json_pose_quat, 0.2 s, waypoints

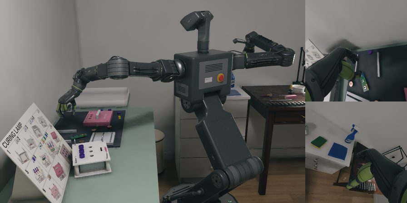R 219 -565 259, 2 -1 -100, 74 -67 2, 96, tips 15 -12 123, 21 106 124, 4 106 125, -13 107 122, -28 104 102. L 262 692 131, 0 0 -100, 2 -100 0, 34, tips 15 -22 124, 24 -71 126, 6 -71 125, -10 -40 66, -21 -39 60. Base. Camera -1189 1054 661, 81 -49 -31, -52 -85 -2
{"right": {"position": [0.219, -0.565, 0.259], "rotation": [0.009, 0.913, 0.408, 0.007], "gripper": 0.096, "thumb": [0.015, -0.012, 0.123], "index": [0.021, 0.106, 0.124], "middle": [0.004, 0.106, 0.125], "ring": [-0.013, 0.107, 0.122], "little": [-0.028, 0.104, 0.102]}, "left": {"position": [0.262, 0.692, 0.131], "rotation": [0.002, -1.000, -0.008, -0.002], "gripper": 0.034, "thumb": [0.015, -0.022, 0.124], "index": [0.024, -0.071, 0.126], "middle": [0.006, -0.071, 0.125], "ring": [-0.010, -0.040, 0.066], "little": [-0.021, -0.039, 0.060]}, "base": [0.000, 0.000, 0.000]}

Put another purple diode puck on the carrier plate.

{"left": {"position": [0.275, 0.720, 0.129], "index": [0.024, -0.070, 0.125], "little": [-0.021, -0.039, 0.059]}}
